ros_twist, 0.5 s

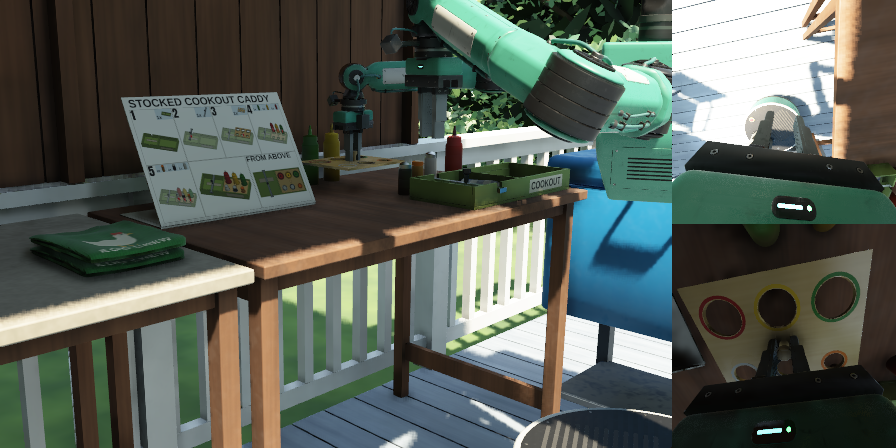R 778 -224 893, 1 -2 -100, -36 -93 1, 19. L 403 400 1026, -1 0 -100, 71 -70 0, 30. Base. Camera 83 1650 1142, 36 -91 -21, -93 -37 0

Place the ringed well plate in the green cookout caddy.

right_twist: {linear: {x: -0.128, y: -0.063, z: 0.201}, angular: {x: 0.01, y: 0.00, z: -0.04}}
right_gripper: {position: 0.011}
left_twist: {linear: {x: 0.000, y: 0.000, z: 0.000}, angular: {x: 0.00, y: 0.00, z: 0.00}}
left_gripper: {position: 0.030}
cmd_vel: {linear: {x: 0.000, y: 0.000}, angular: {z: 0.000}}
